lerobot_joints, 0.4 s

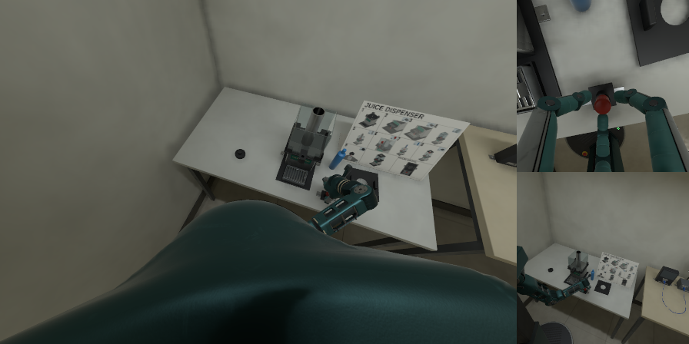R joints 68 18 88 45 -91 96, 332 -378 52, 16 -14 -98, -94 -33 -10, 40, tips 0 -28 153, 24 14 152, -24 14 153. Torso joints 636. Base. Camera 94 -10 792, 47 -7 -88, -15 -99 0
{"j1.pos": 67.9, "j2.pos": 17.6, "j3.pos": 87.7, "j4.pos": 45.2, "j5.pos": -90.9, "j6.pos": 95.9, "grip.pos": 27, "thumb_x.pos": 0.0, "thumb_y.pos": -28.3, "thumb_z.pos": 152.6, "index_x.pos": 24.2, "index_y.pos": 14.0, "index_z.pos": 152.2, "middle_x.pos": -24.2, "middle_y.pos": 14.0, "middle_z.pos": 152.8, "t1.pos": 635.9, "forward.pos": 0.0, "left.pos": 0.0, "turn_left.pos": 0.0}

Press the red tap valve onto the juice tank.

{"j1.pos": 67.9, "j2.pos": 17.7, "j3.pos": 87.0, "j4.pos": 45.2, "j5.pos": -90.5, "j6.pos": 95.5, "grip.pos": 4, "thumb_x.pos": 0.0, "thumb_y.pos": -11.6, "thumb_z.pos": 150.4, "index_x.pos": 9.2, "index_y.pos": 5.4, "index_z.pos": 150.2, "middle_x.pos": -8.8, "middle_y.pos": 4.9, "middle_z.pos": 149.8, "t1.pos": 635.8, "forward.pos": 0.0, "left.pos": 0.0, "turn_left.pos": 0.0}
